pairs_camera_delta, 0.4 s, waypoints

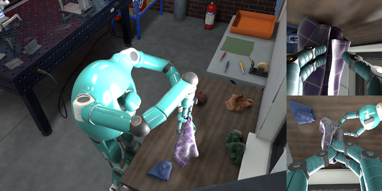R 217 99 1254, 5 71 70, 42 -65 63, 0, tips 0 -5 142, 12 5 144, -12 8 145. L 257 241 1448, 10 96 -27, 100 -9 4, 28, tips 0 23 145, 12 -22 147, -12 -22 147. Base. Camera 2078, -4 -71 -70

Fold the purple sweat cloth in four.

R: position x=+0 y=+0 z=+0 grip=+1 thumb thumb_x=+0 thumb_y=+15 thumb_z=-9 index index_x=+0 index_y=-11 index_z=-5 middle middle_x=+0 middle_y=-15 middle_z=-7 | L: position x=+1 y=+14 z=-4 rotation rx=+0.0 ry=+0.0 rz=-0.1 grip=+1 thumb thumb_x=+0 thumb_y=+0 thumb_z=+0 index index_x=+0 index_y=+0 index_z=+0 middle middle_x=+0 middle_y=+0 middle_z=+0 | base forward=+0 left=+0 turn_left=+0.0
